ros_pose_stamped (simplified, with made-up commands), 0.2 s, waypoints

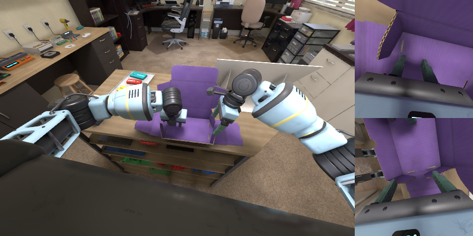R 494 -82 89, -8 22 -97, 100 6 -7, 94. L 505 102 17, 23 2 -97, 6 -100 0, 42. Base. Head 12 51. Camera 156 16 504, 62 13 -77, 21 -98 0
right_pose: {position: {x: 0.4935, y: -0.0819, z: 0.0888}, orientation: {x: -0.683, y: -0.721, z: -0.054, w: 0.105}}
right_gripper: {position: 0.0939}
left_pose: {position: {x: 0.5049, y: 0.1023, z: 0.0166}, orientation: {x: -0.993, y: -0.031, z: -0.114, w: 0.004}}
left_gripper: {position: 0.0416}
base: {forward: 0.0000, left: 0.0000, turn_left: 0.000}
head: {pan: 0.209, tilt: 0.888}

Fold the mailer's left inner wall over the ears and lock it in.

right_pose: {position: {x: 0.4996, y: -0.0796, z: 0.0778}, orientation: {x: -0.683, y: -0.722, z: -0.058, w: 0.096}}
right_gripper: {position: 0.0886}
left_pose: {position: {x: 0.5045, y: 0.1006, z: 0.0058}, orientation: {x: -0.994, y: -0.030, z: -0.110, w: 0.001}}
left_gripper: {position: 0.0401}
base: {forward: 0.0001, left: 0.0000, turn_left: 0.000}
